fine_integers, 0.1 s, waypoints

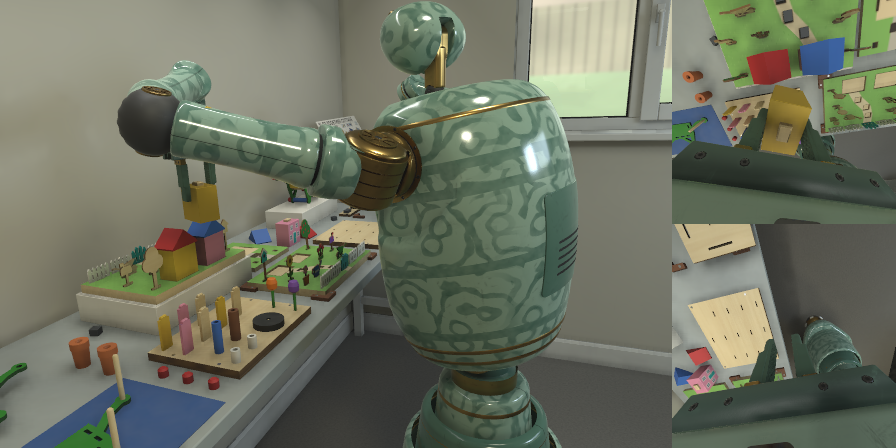R 404 -440 207, 0 -1 -100, -96 -27 0, 22. L 498 257 238, -1 1 -100, -16 -99 -1, 43. Base. Camera -338 862 420, 61 -75 -25, -79 -62 -5
40380,-44035,20699,25001,-18942,76,2241,49762,25727,23781,-31236,2450,152,4348,0,0,0

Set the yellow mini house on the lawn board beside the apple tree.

40383,-44058,20673,24934,-19147,-22,2241,50291,20763,23735,-30911,5281,159,3300,36,10,0
